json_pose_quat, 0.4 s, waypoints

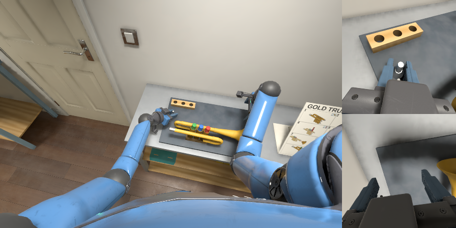R 493 -493 124, 19 -9 -98, -91 36 -21, 94. L 599 -110 33, 44 -70 -56, -84 -54 0, 25. Base. Camera 99 -11 831, 53 -9 -84, -16 -99 0
{"right": {"position": [0.493, -0.493, 0.124], "rotation": [0.054, -0.561, 0.821, -0.089], "gripper": 0.094}, "left": {"position": [0.599, -0.110, 0.033], "rotation": [0.227, 0.774, -0.425, 0.411], "gripper": 0.025}, "base": [0.000, 0.000, 0.000]}

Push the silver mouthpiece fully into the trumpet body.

{"left": {"position": [0.592, -0.105, 0.058], "rotation": [0.166, 0.777, -0.473, 0.381], "gripper": 0.020}, "base": [0.000, 0.000, 0.001]}
